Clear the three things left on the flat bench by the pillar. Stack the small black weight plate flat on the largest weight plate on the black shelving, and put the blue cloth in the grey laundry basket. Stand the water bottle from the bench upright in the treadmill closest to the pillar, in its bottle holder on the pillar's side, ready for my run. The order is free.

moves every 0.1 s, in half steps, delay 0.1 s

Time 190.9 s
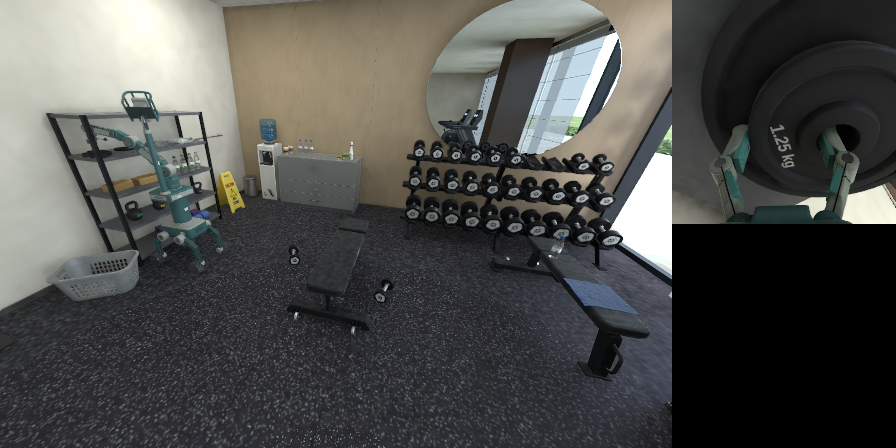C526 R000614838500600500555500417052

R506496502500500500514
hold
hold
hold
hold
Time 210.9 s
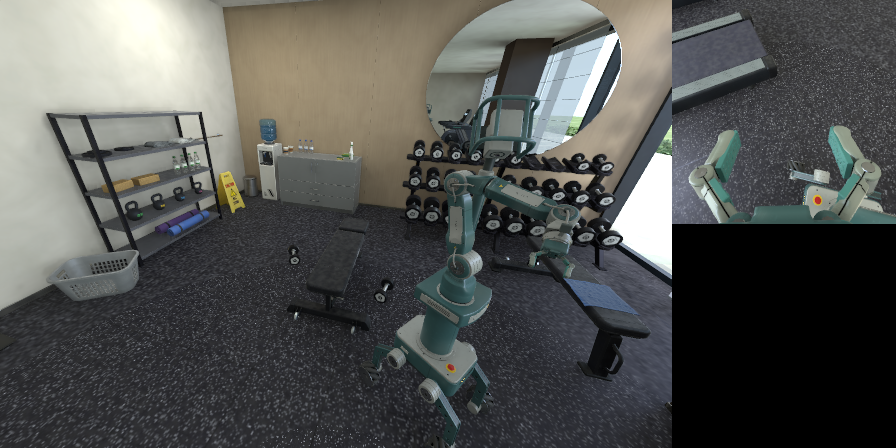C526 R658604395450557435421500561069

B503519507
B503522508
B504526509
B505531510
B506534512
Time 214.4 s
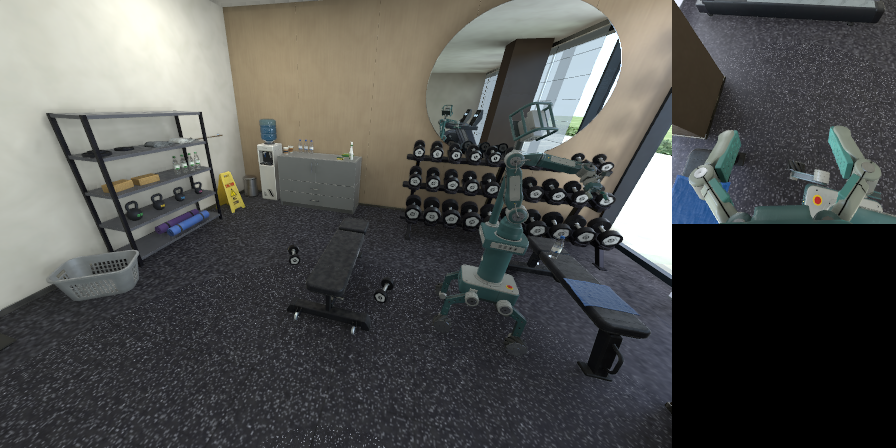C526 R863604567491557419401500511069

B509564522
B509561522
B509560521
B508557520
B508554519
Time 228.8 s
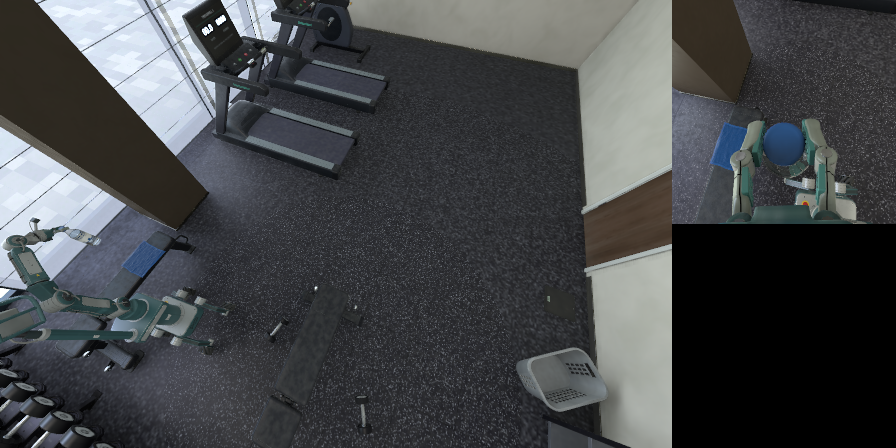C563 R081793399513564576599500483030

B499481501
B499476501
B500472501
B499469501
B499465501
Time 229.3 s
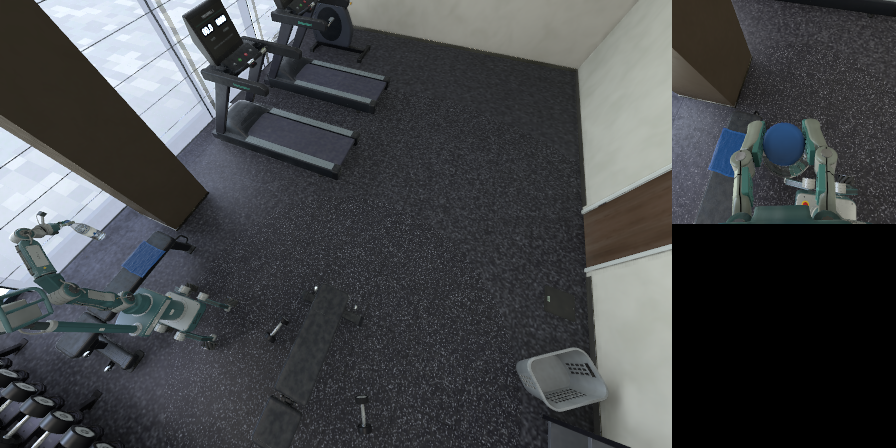C563 R085793412513564576599500483030

B499461502
B499457502
B499453502
B499449502
B499445502
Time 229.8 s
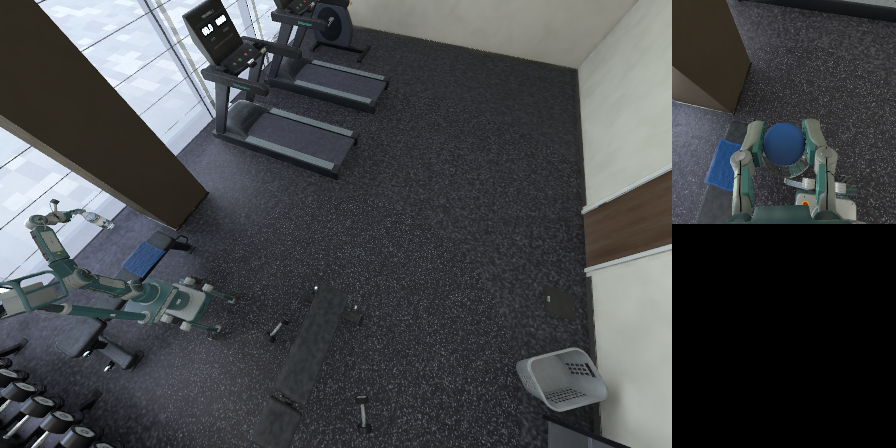C563 R092793431512564576599500484030

B498442502
B498440502
B498437503
B498434503
B498432503
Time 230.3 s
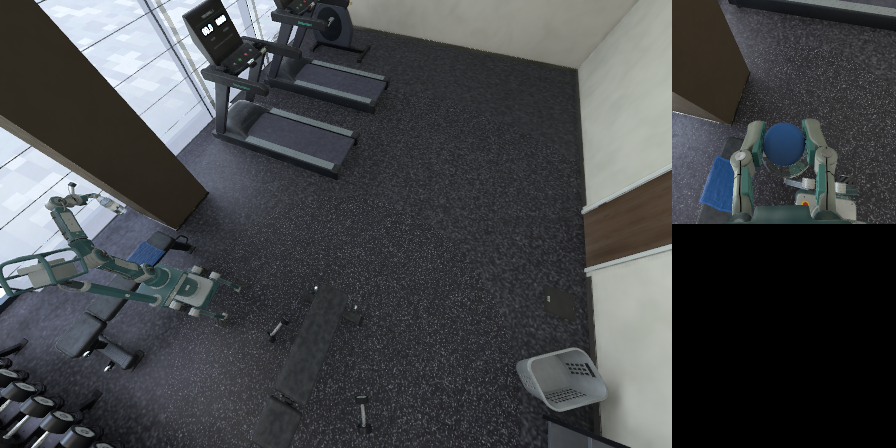C563 R103793465512564576599500485030

B498430502
B498429503
B498427503
B498426503
B498425503
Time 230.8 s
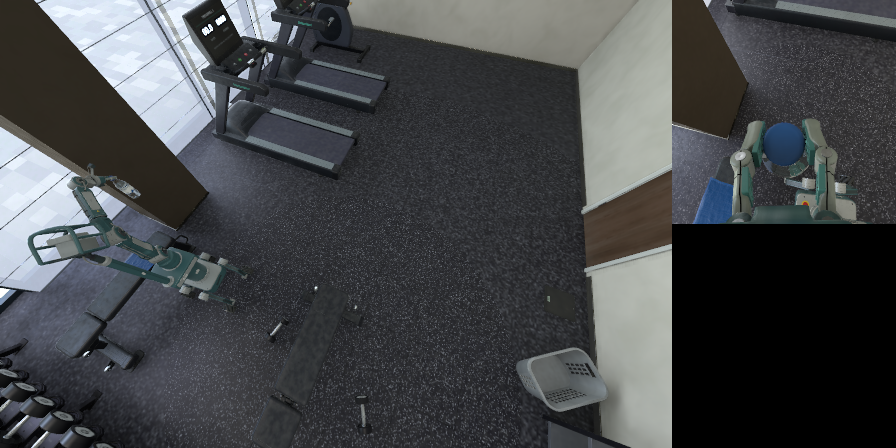C563 R114793497511564576599500486030

B498424503
B498424503
B498424503
B498424503
B498425503
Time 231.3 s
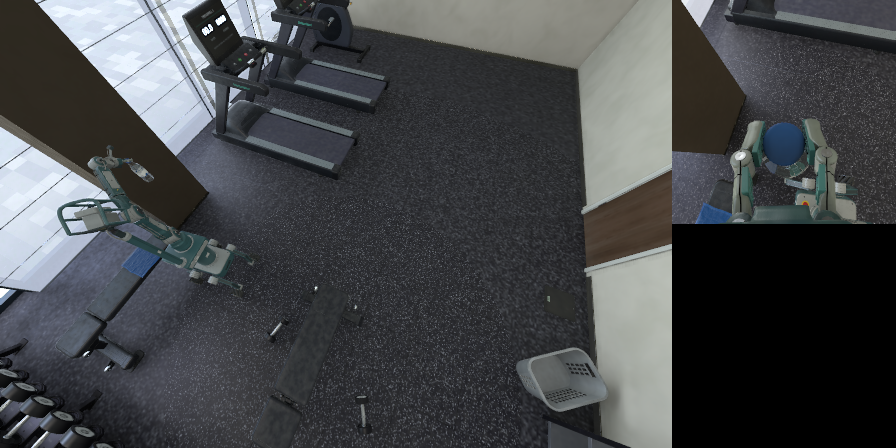C563 R126793536510564576599500487030

B498425503
B498426503
B498428503
B499429503
B499431502
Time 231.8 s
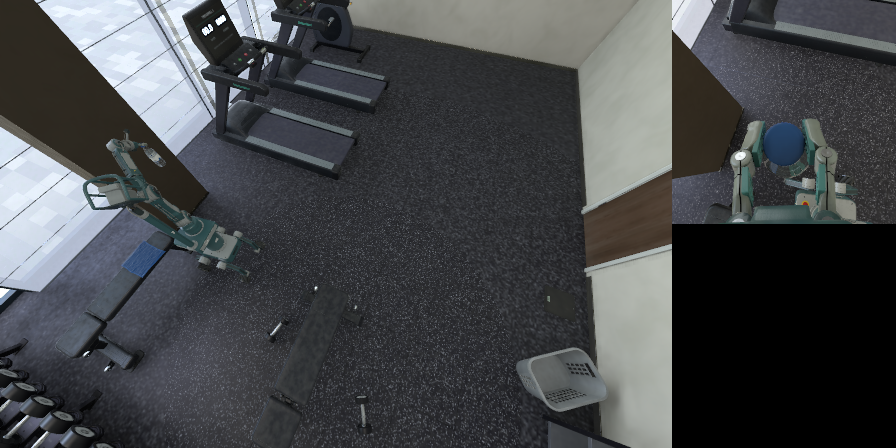C563 R138793577509564576599500488030

B498433502
B498436503
B498438503
B499441502
B498445502
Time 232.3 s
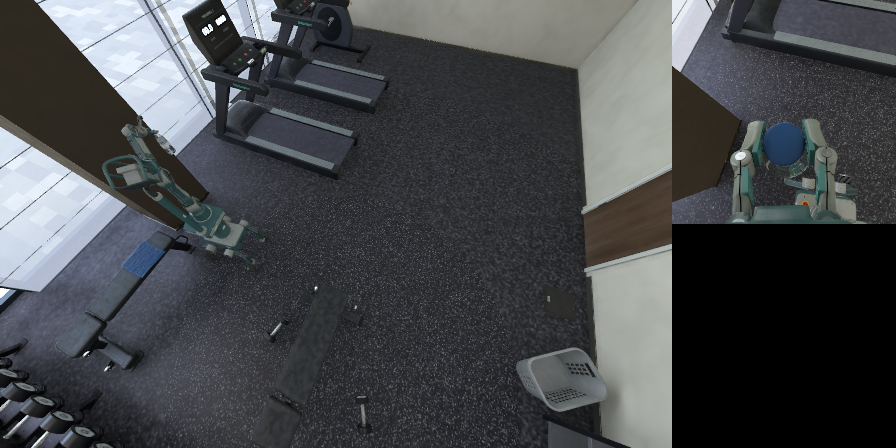C563 R146793606508564576599500489030

B499448502
B499451502
B499455502
B498459502
B499463501
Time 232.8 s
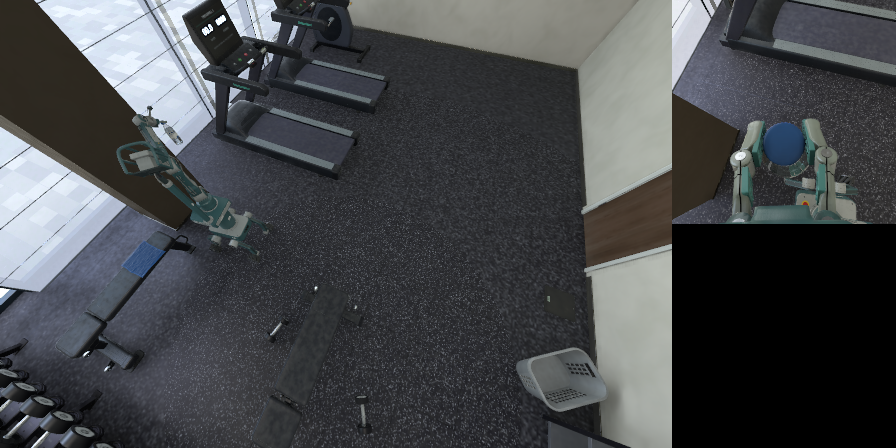C563 R153793632508564576599500490030

B499467501
B499471501
B499476501
B500481501
B500485501
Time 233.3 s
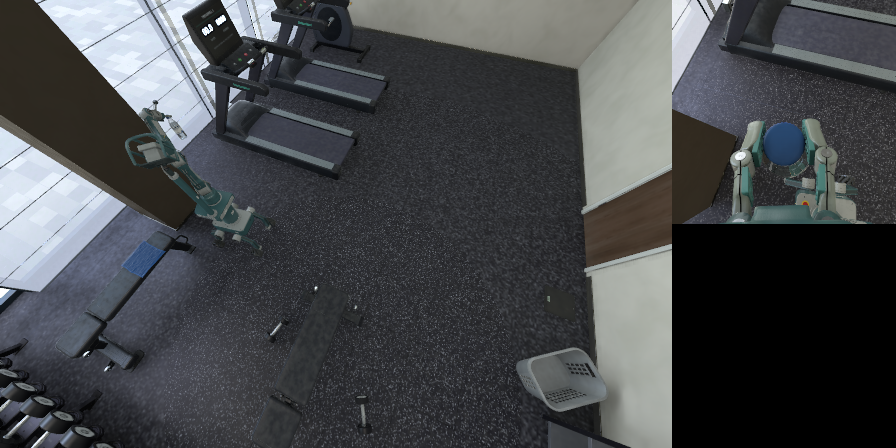C563 R157793647508564576600500490030

B500489501
B500494500
hold
hold
hold
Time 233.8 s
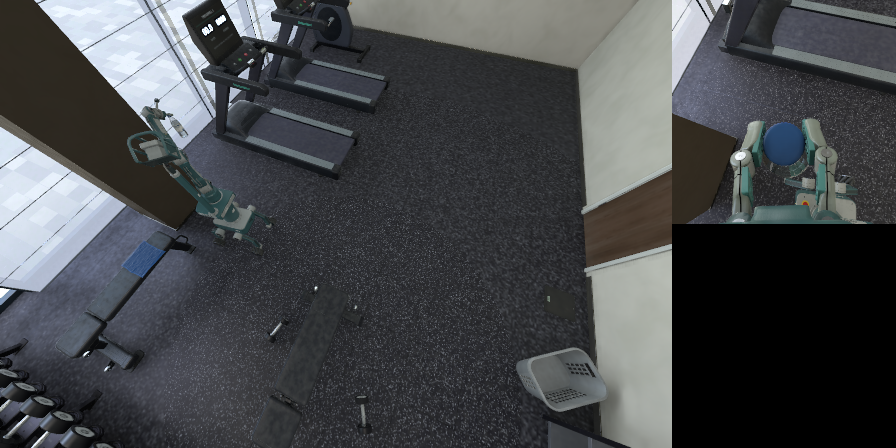C563 R158793650507564576600500490030

hold
hold
B500498500
B501496500
B503492499
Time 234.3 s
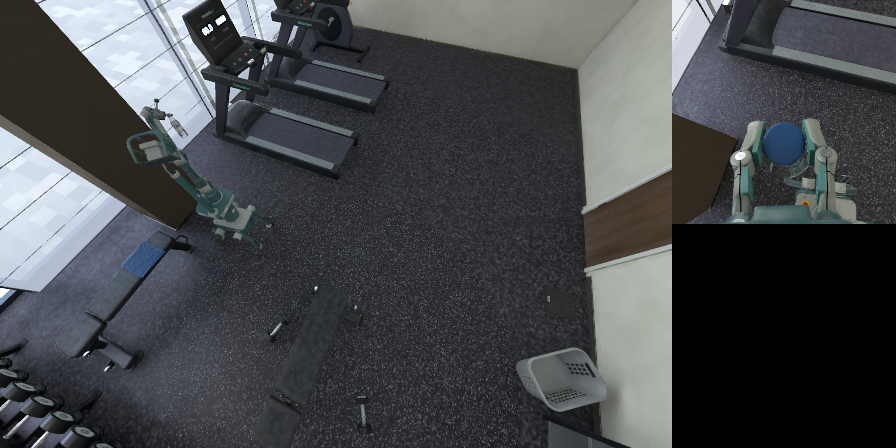C563 R158793650508564576600500490030

B506487498
B508482498
B510477498
B511472497
B513468496
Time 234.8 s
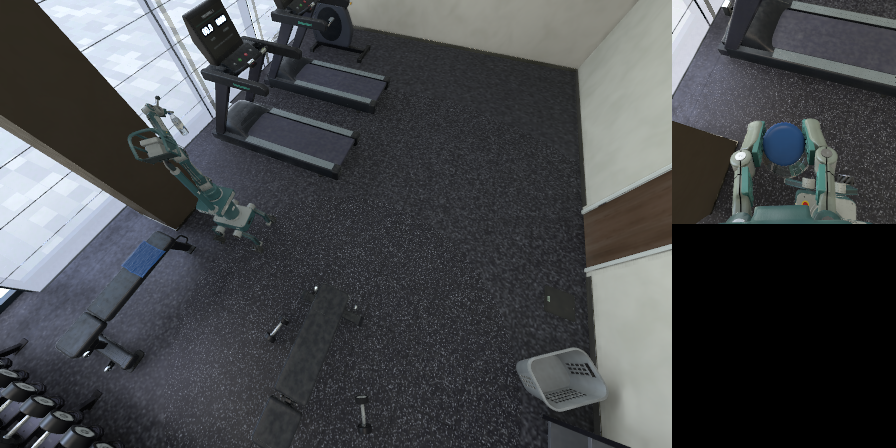C563 R157793660508564576599500490030

B515464496
B516461495
B518457495
B520452495
B521448494
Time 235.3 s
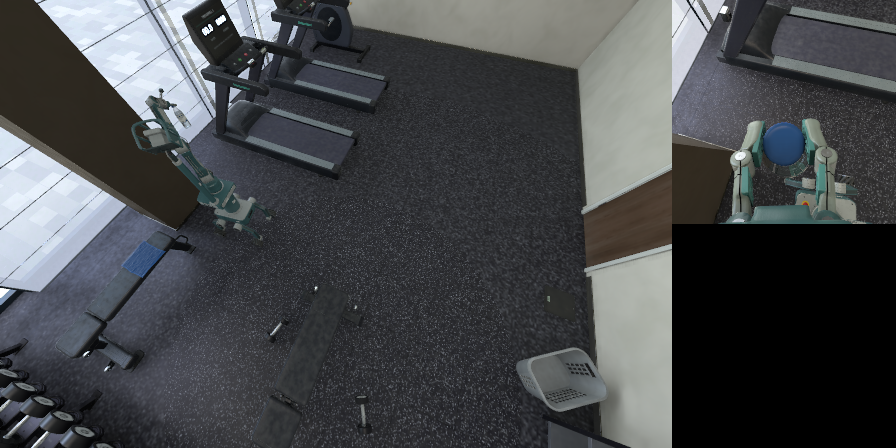C563 R156793683509564576599500488030

B522445493
B523442493
B525440493
B526438493
B526436493
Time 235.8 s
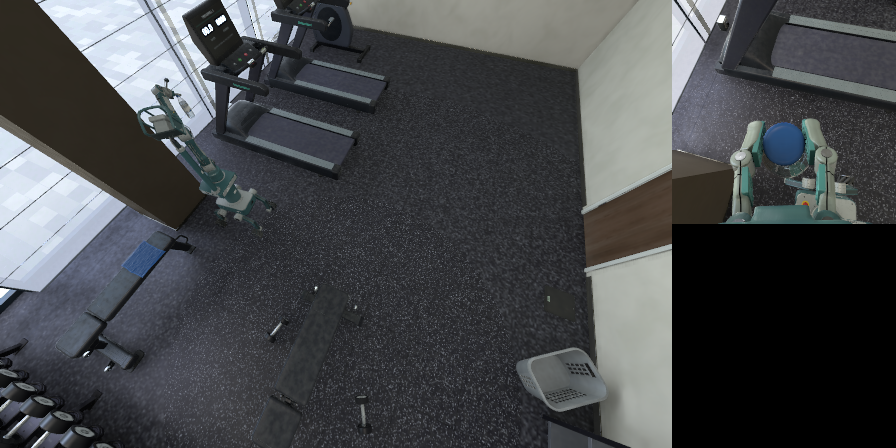C563 R156793718511564576599500485030

B527434493
B527432492
B528431492
B528430492
B529430492
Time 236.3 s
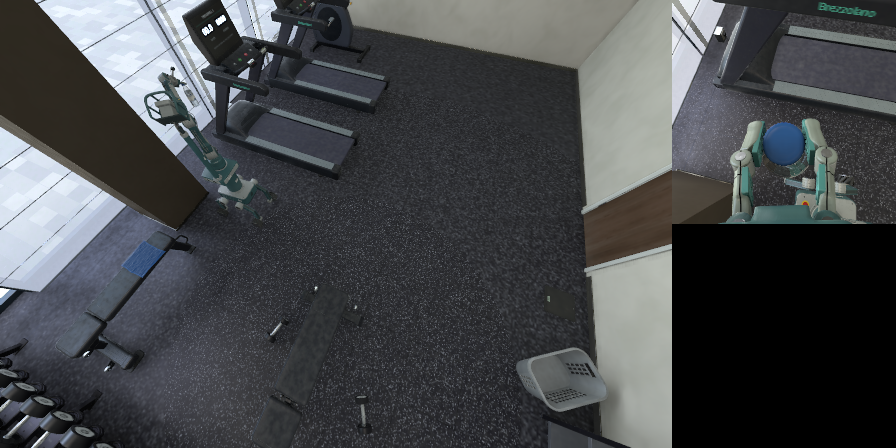C563 R156793762514564576598500482030

B529430492
B528431492
B528431492
B527432492
B527433492
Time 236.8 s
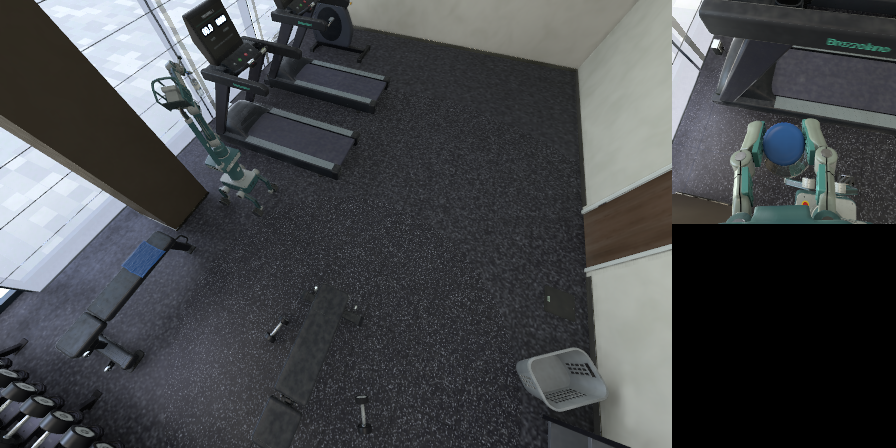C563 R157793799516564575598500480030

B526435492
B526438493
B525441493
B523443493
B522445494
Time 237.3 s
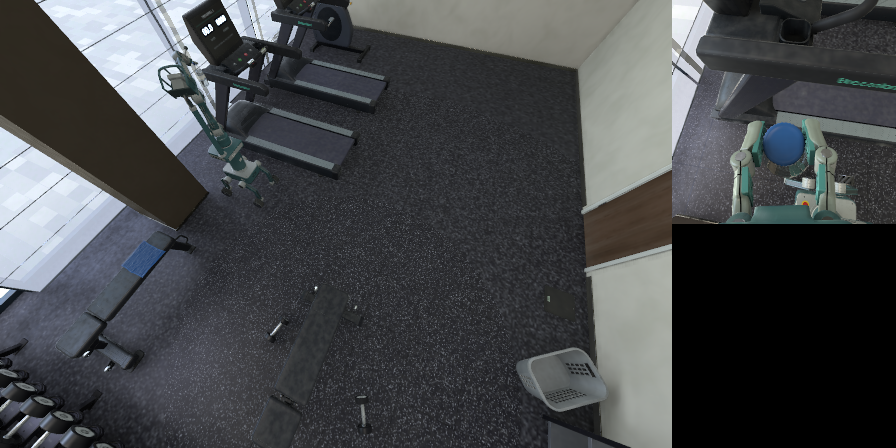C563 R160793837518564575597500477030

B521448494
B520453495
B518457495
B516460495
B514464496
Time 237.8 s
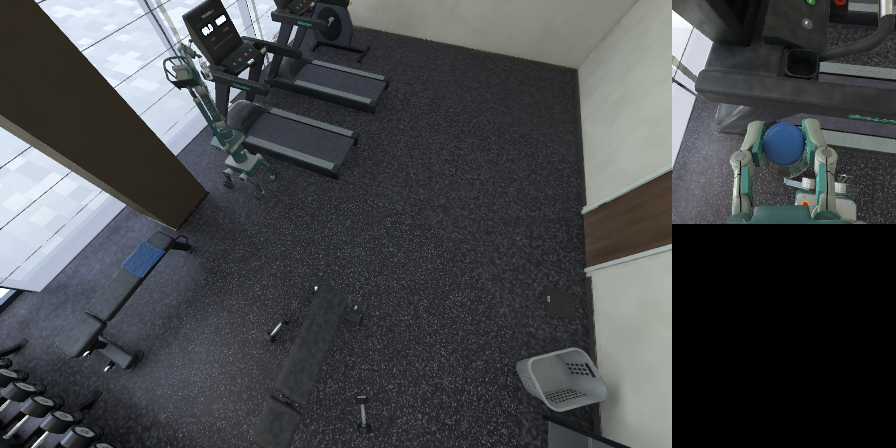C563 R162793866519564574597500475030

B513469497
B511473497
B509478497
B507483498
B505488498
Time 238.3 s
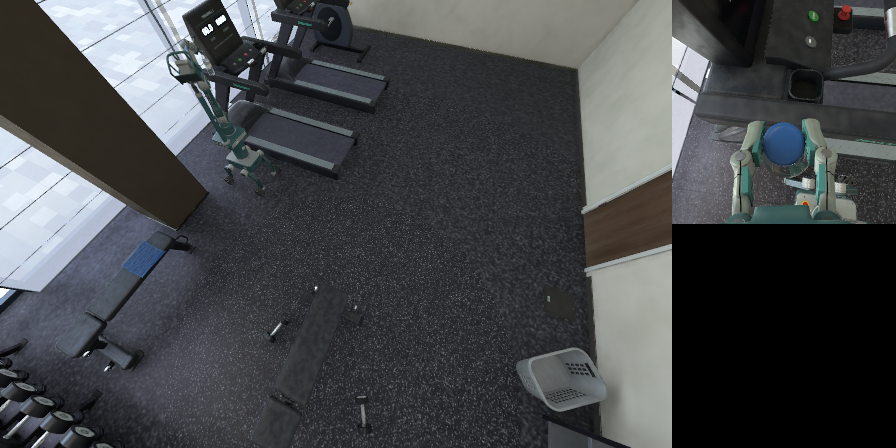C563 R164793882520564574596500474030

B503493499
hold
hold
hold
hold
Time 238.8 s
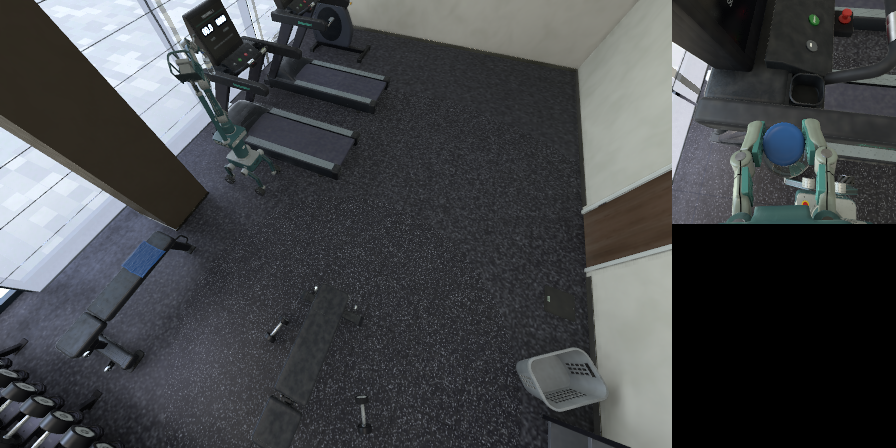C563 R164793884520564574596500473030

hold
R513496515500502500500
R526496534500506500500
R540498557500510500500
R551500571500514500500
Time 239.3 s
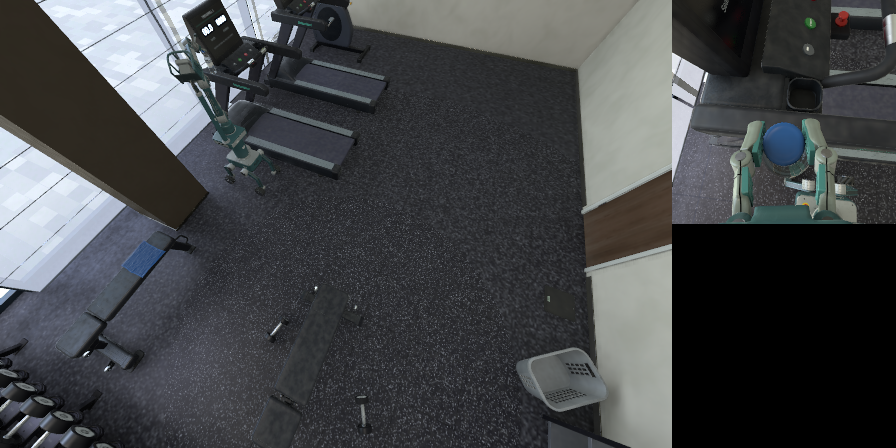C563 R167793889522564573596500471030

R559500581500516500500
R561500584502516500500
R560500586502516498500
R559502581500516498500
R551512569500514500500
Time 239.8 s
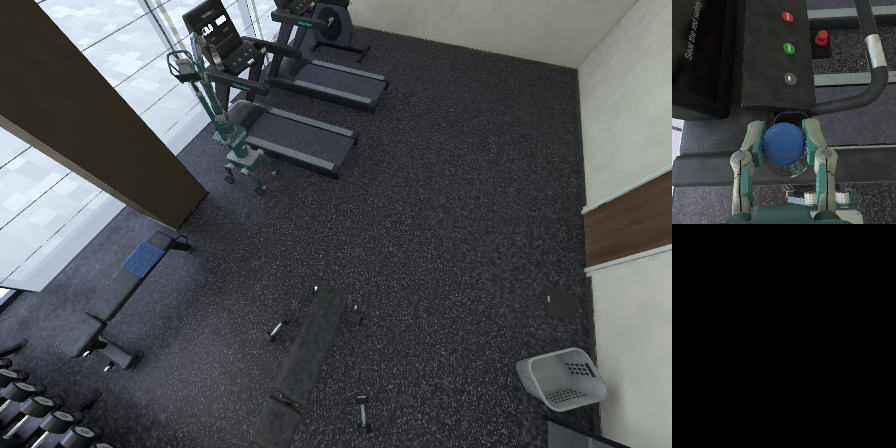C563 R183794912533564569590500457030

R540520553502510500500
R524536531
R510548510500502498500
R503550496
R499546494
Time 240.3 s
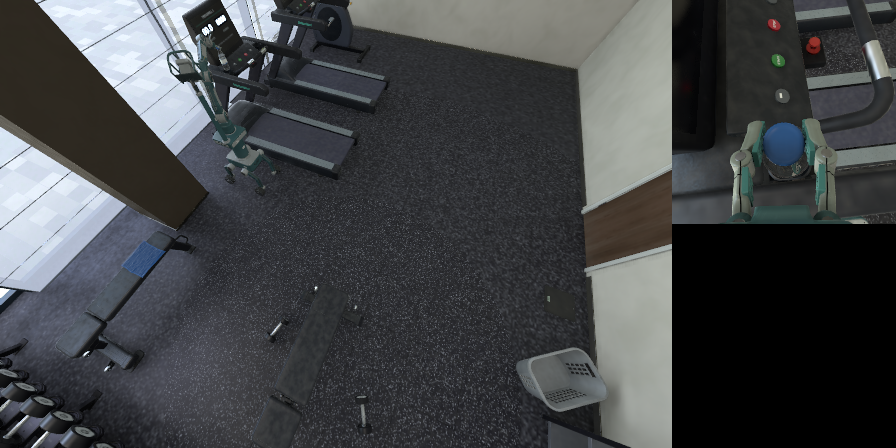C563 R191806923538564567587499452030

R499540494
R499536494
R501534494
R499532496
R499530496
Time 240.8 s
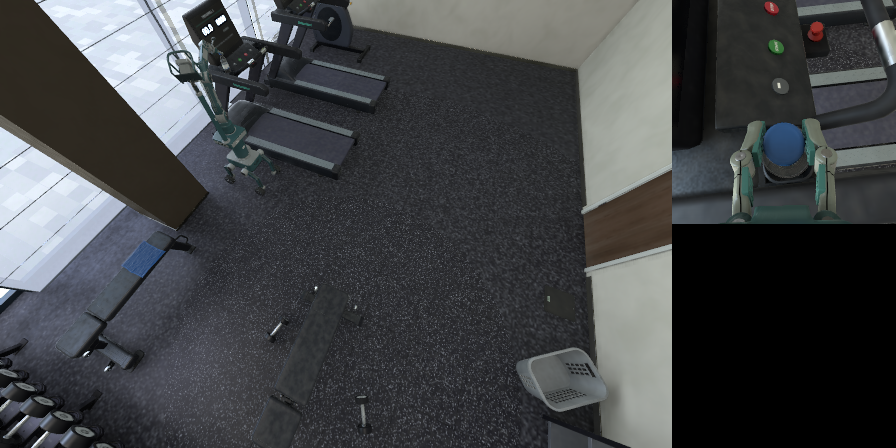C563 R191816922537564567588500452030

R499524496
R501512496
hold
R501496496
hold
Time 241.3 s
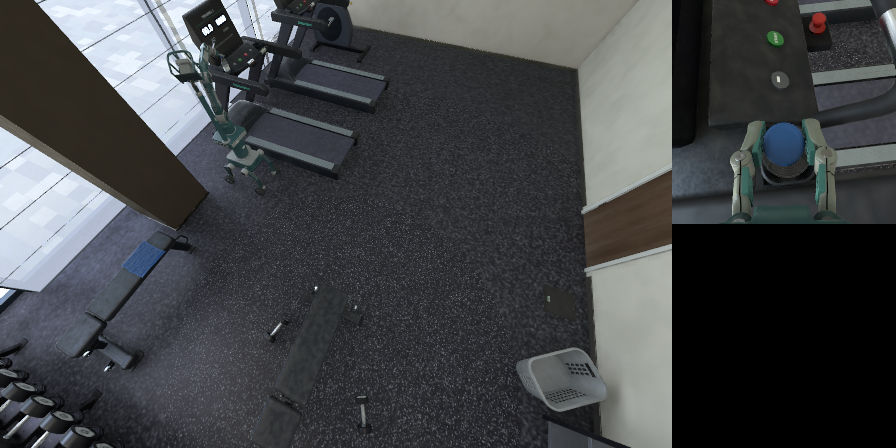C563 R190821922537564567588500452030

hold
hold
hold
R501494496
hold
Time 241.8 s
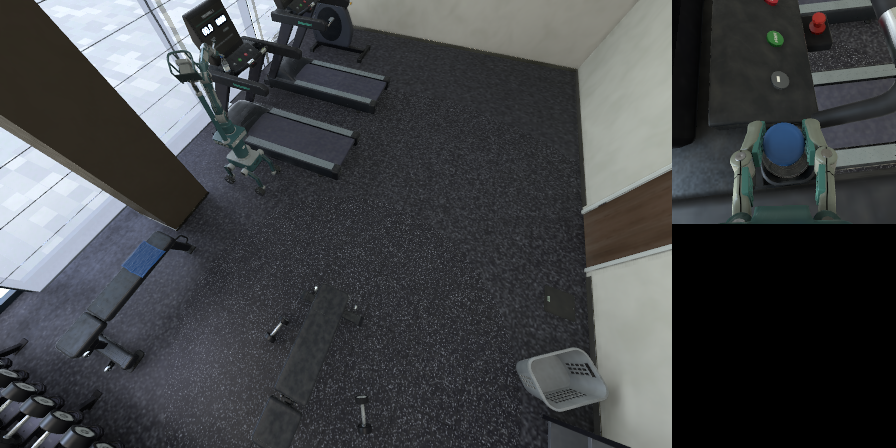C563 R190821922537564567588500452030

hold
hold
R499496496
R499500496
R501504496
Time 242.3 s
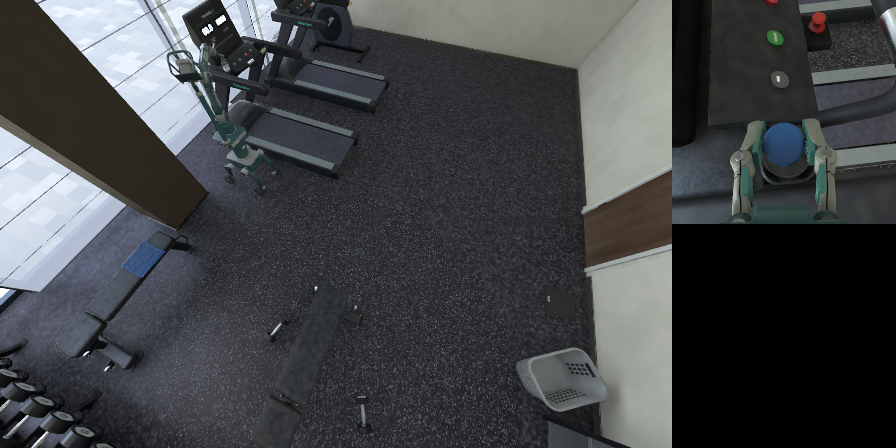C563 R190822922537564567588500452030

R501506496
R501506496
R501506496
R500494498
hold
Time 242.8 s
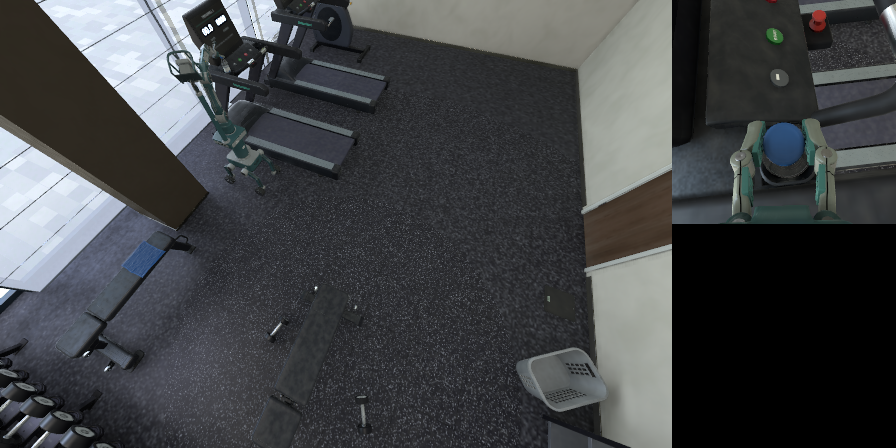C563 R190823922537564567588500452030

hold
hold
hold
hold
R500498498
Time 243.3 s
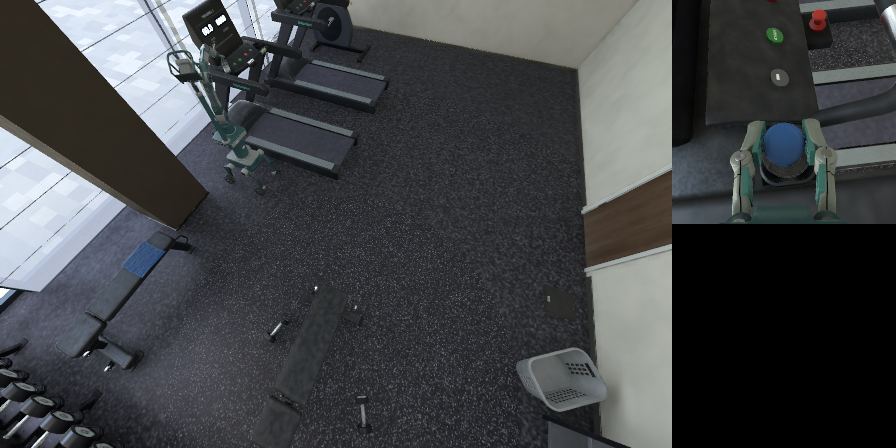C563 R190823922537564567588500452030

R500502498500500500526
hold
hold
hold
hold
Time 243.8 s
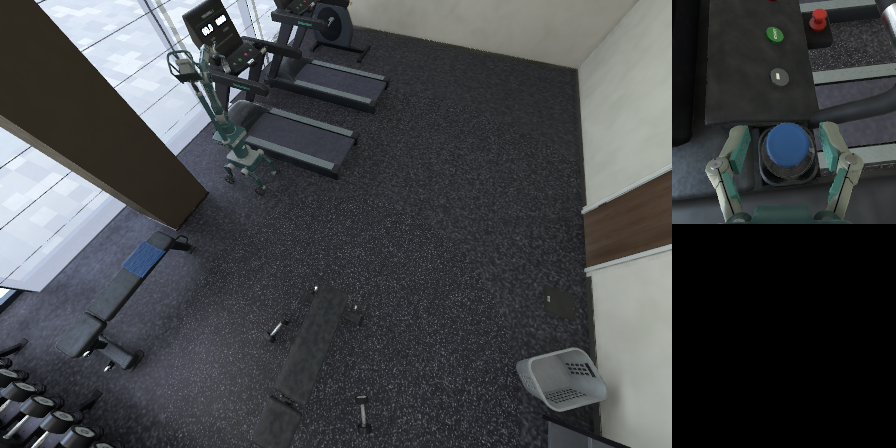C563 R190824922537564567588500452056

hold
R499494496502500500505
R493484484
R485470471500500500511
R476462456
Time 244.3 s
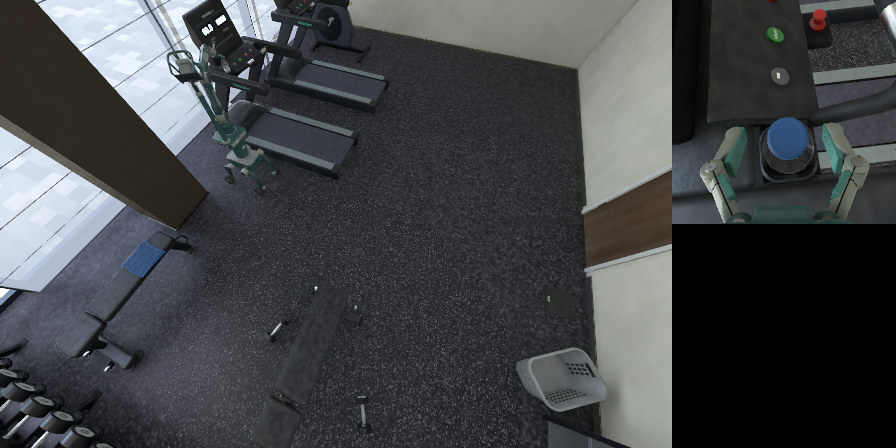C563 R189822920537564567588500452063

R467460449500498500504
R457466438504494499500
R447474430506490499500
R436484422506484499500
R428492420507482497500
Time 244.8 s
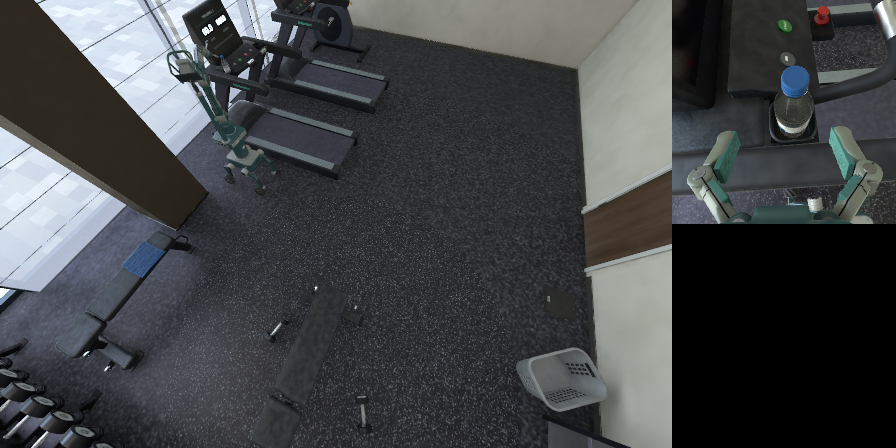C563 R178814905534562571590501457070

R422502421507480497500
R419508427504478499500
R418516433502476498500
R415522436502476500500
R412526440500476500500
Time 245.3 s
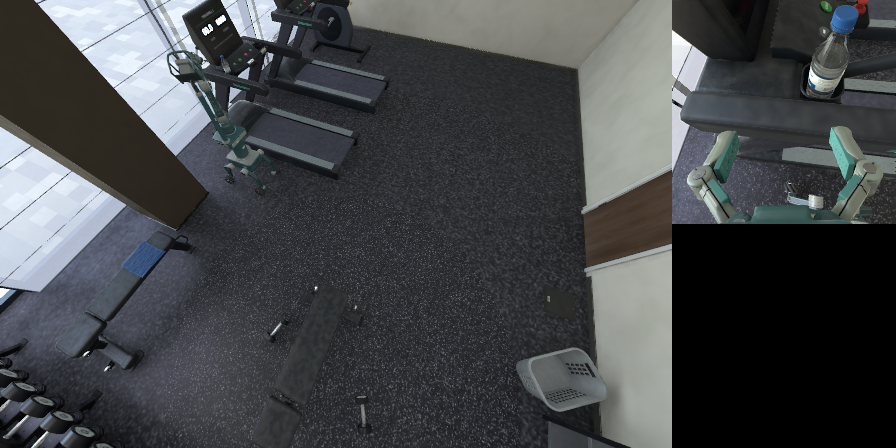C563 R156817885520557580597500475070

R409530443500474500500
R411534444500472500500
R416538442498472502500
R420542439498474502500
R427550436500476500500
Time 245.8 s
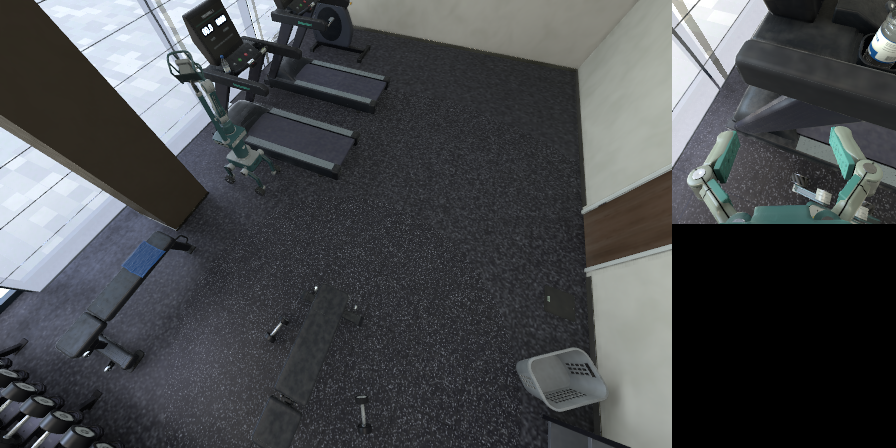C563 R133826869501557582600500499070

R434554434500476500500
R440560431498476500500
R449566431498478500500
R455568430500480502500
R462568433500480502500
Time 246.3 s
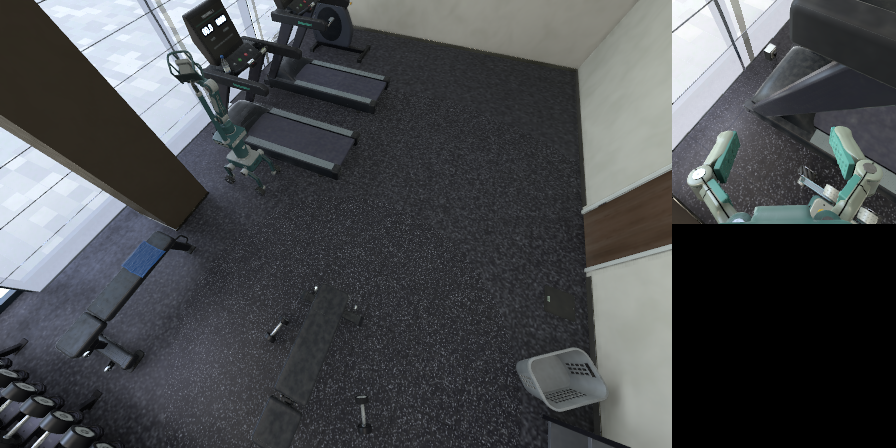C563 R117842851484557581598500519070

R468566436498482500500
R477552453498488500500
R486534469498492500500
R493516484
hold
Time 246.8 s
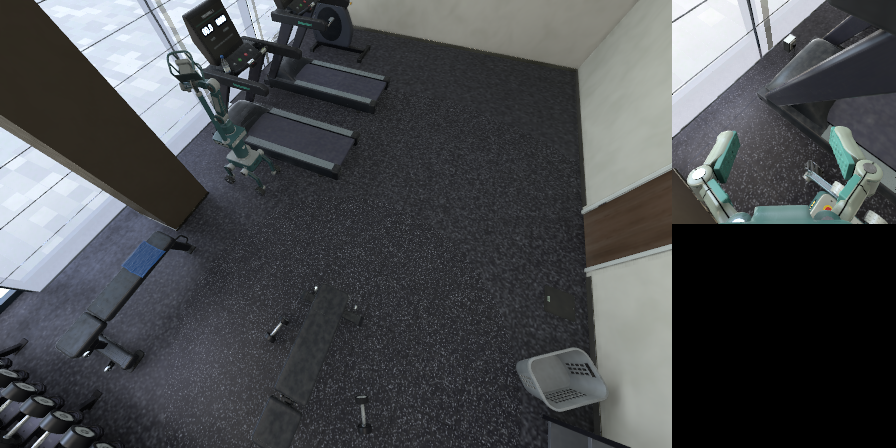C563 R110856837475557578595500531070

hold
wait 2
R502498502
R501498504
hold
R502498502
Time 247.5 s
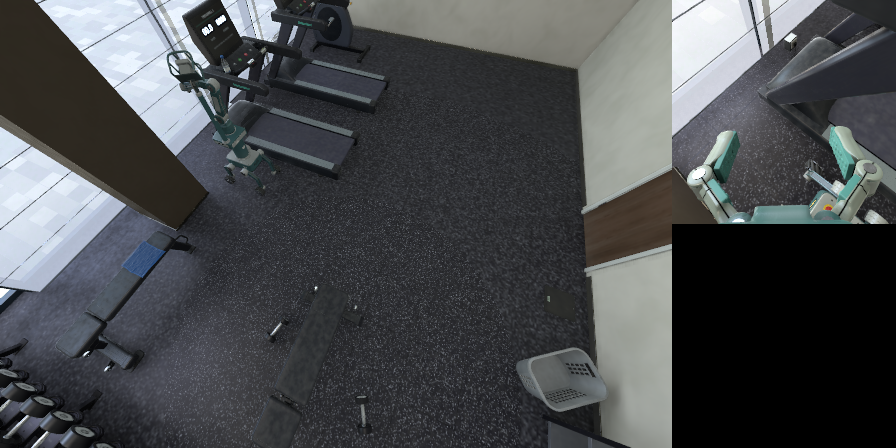C563 R110856838475557578595500531070

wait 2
B500501500
B498503500
B496507500
B494511500
B493515500
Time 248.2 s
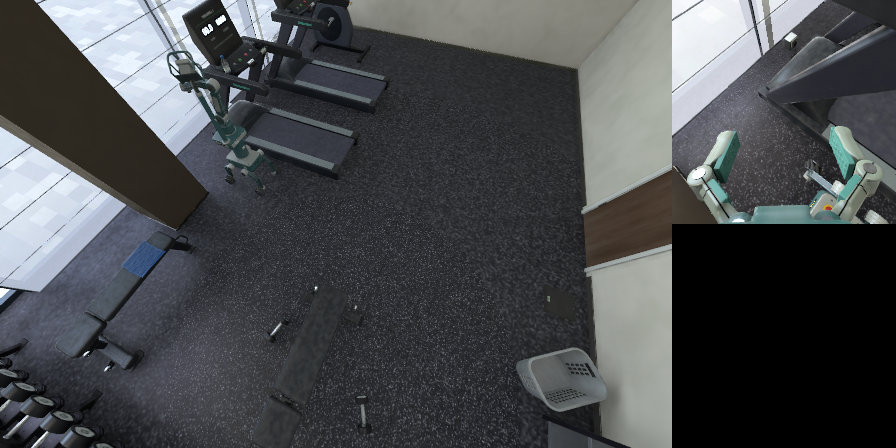C563 R110856836475557578595500531070

B491518501
B489521501
B487524501
B485528500
B484532501
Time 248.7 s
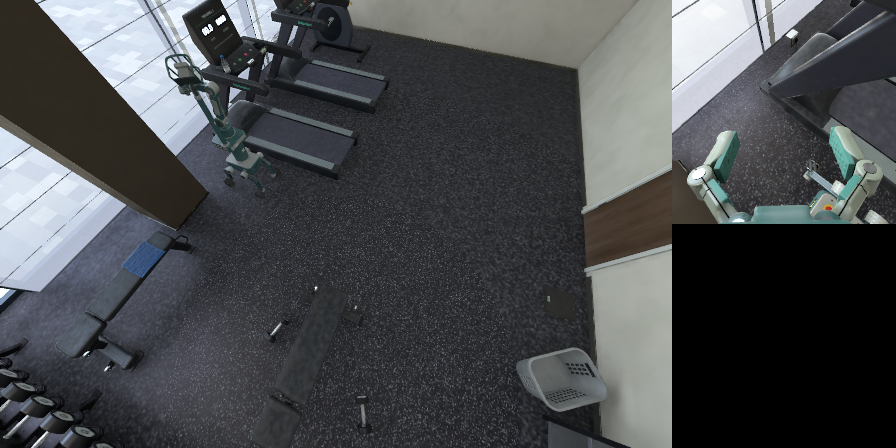C563 R110856823474557578595500531070

B482535501
B481538501
B479540501
B477543501
B475546501
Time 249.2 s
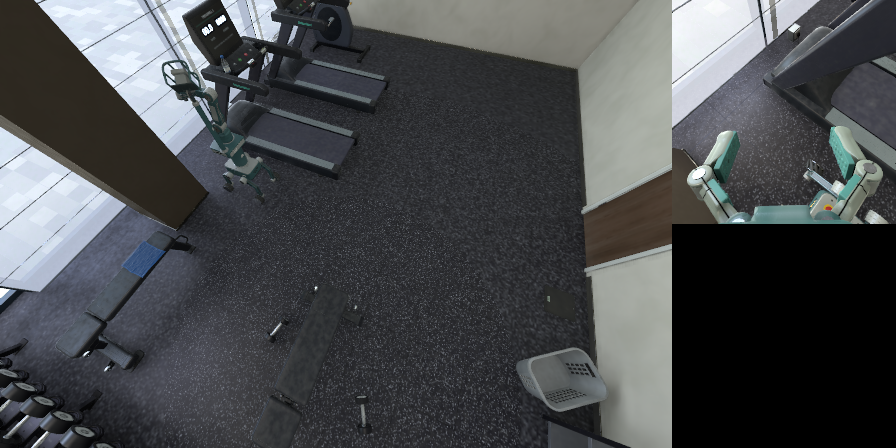C563 R111856801474557578595500531070

B474549501
B474552501
B472554501
B471556502
B470558502
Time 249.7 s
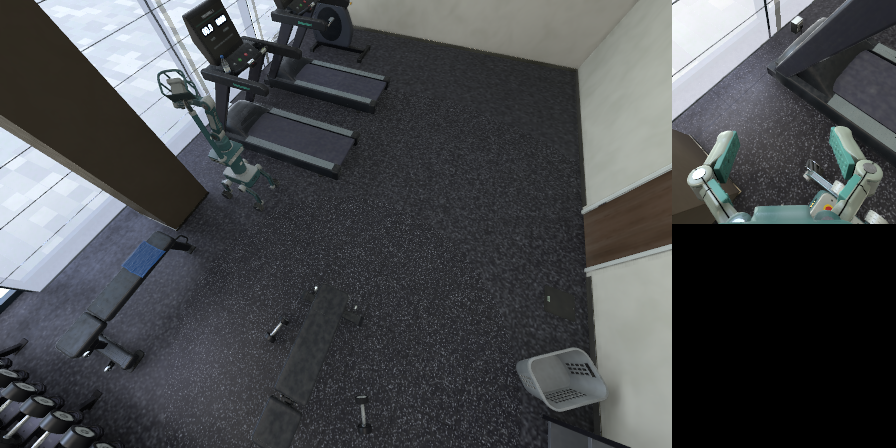C563 R113856769474557578595500532070

B469560501
B468561501
B467562502
B467564502
B466565501
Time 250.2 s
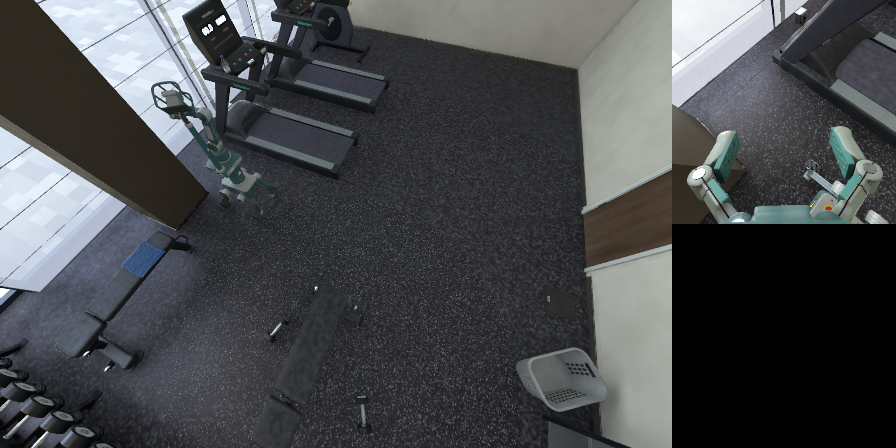C563 R115856732473557578595500532070

B466566501
B465567502
B465568502
B465568502
B465568502
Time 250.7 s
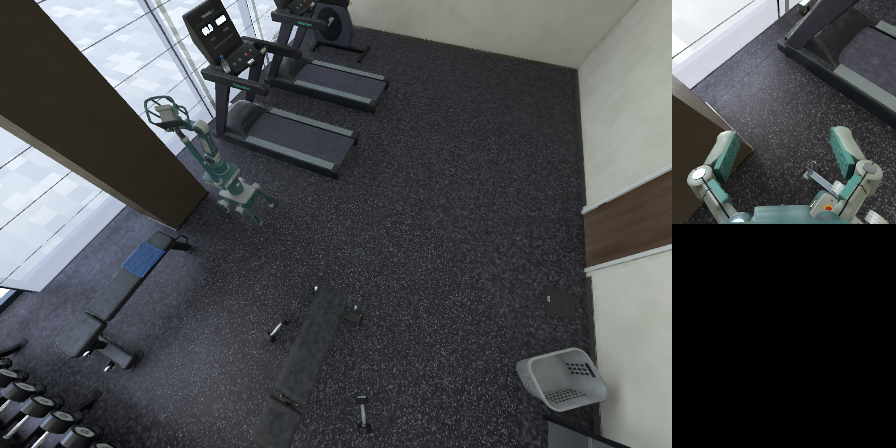C563 R117856691473557577594500533070

B464568501
B464568501
B465568502
B466567502
B466566502
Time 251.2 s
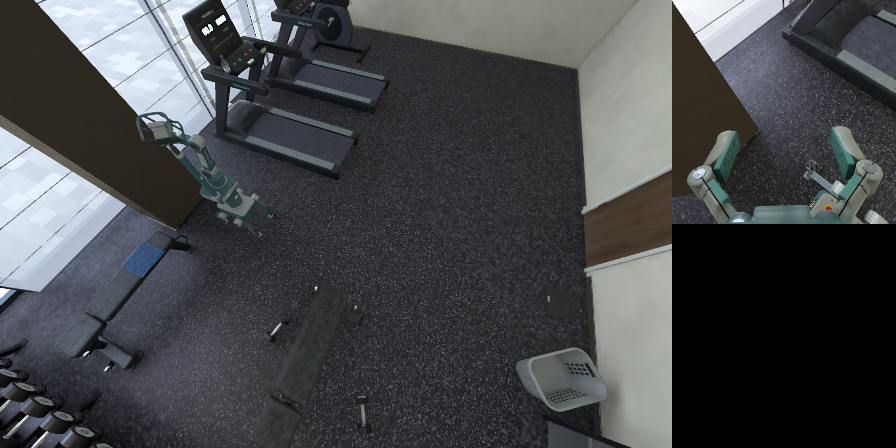C563 R120856645472557577594500534070

B465565501
B466564501
B467563502
B469561502
B469560501
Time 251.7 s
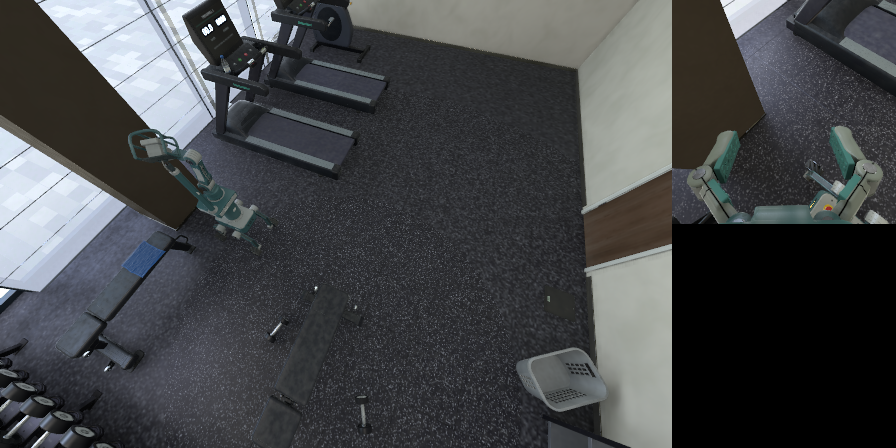C563 R123856606472557577594500534070

B470558501
B471555502
B473552502
B474550501
B475548501
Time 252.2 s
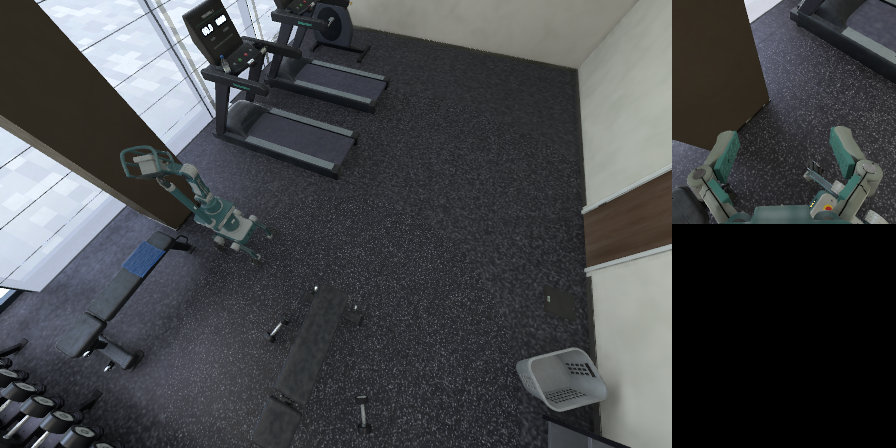C563 R126856572472557577594500535070

B476546501
B477544501
B479541501
B481537501
B483533501
